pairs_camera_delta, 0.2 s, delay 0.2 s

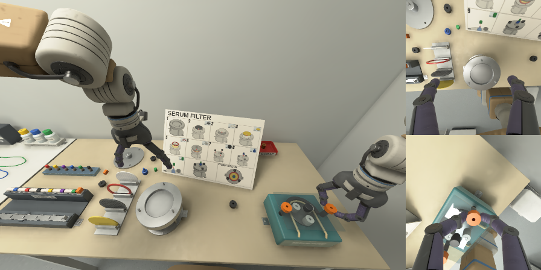R 391 221 412, 1 77 63, 51 54 -67, 20, tips 0 -18 145, 0 19 145. L -176 88 406, 0 78 63, 100 3 -3, 126, tips 0 75 146, 0 -74 147. Base. Camera 553, 0 -78 -63

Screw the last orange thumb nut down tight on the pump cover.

R: position x=-2 y=+0 z=-1 rotation rx=+0.0 ry=+37.0 rz=+30.2 grip=-15 thumb thumb_x=+0 thumb_y=+34 thumb_z=-20 index index_x=+0 index_y=-48 index_z=-34 | L: position x=+0 y=+0 z=+0 rotation rx=+0.0 ry=+0.0 rz=-0.1 | base forward=+0 left=+0 turn_left=+0.0
